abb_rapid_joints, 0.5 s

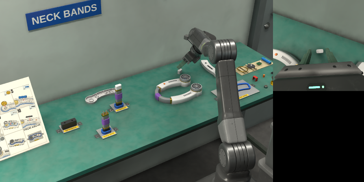R joints 22 49 49 30 61 -59, 747 -227 860, 52 27 -81, 46 -89 0, 50. Torso joints 271. Base. Camera -733 936 1974, 71 -42 -57, -51 -86 0
MoveAbsJ [21.6,48.5,49.1,30.3,60.7,-58.8], vmax, fine, tool0;
g_MoveTo 49.6;
Set_torso [270.9];
Set_base [0.0,0.0,0.0];

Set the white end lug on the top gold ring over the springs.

MoveAbsJ [21.2,51.0,49.3,30.8,58.0,-59.5], vmax, fine, tool0;
Set_base [0.0,0.1,0.0];
